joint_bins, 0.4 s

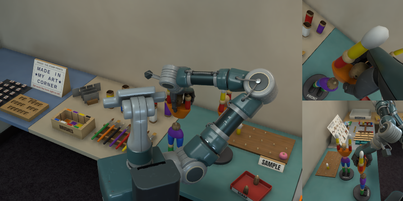R joints -6 130 27 129 95 -85 100, 407 -275 310, -2 -2 -100, 67 -75 0, 39, tips 16 20 124, 21 75 126, 4 74 125, -12 73 122, -28 71 110. Torso joints 574. Base. Camera -730 219 1187, 78 -26 -57, -32 -95 -1

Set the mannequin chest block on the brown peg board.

128 107 116 84 109 130 70 64 128 128 128 128 128 128 128 128 128 128 128 128 128 128 128 127 128 128 128
